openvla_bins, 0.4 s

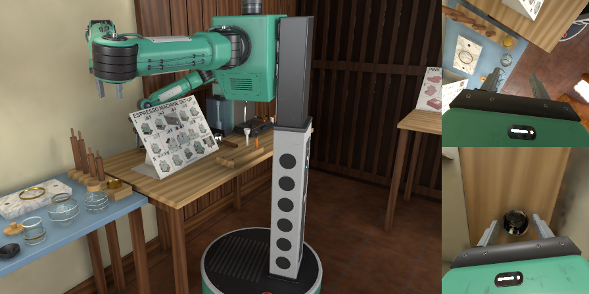R -389 -3 1743, -6 99 16, -93 -11 35, 73. L -383 -183 1192, 2 93 36, 93 11 -34, 64. Base. Camera 628, -2 -94 -35

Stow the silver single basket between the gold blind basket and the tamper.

128 128 128 128 128 128 59 128 128 128 128 128 128 149 128 128 128
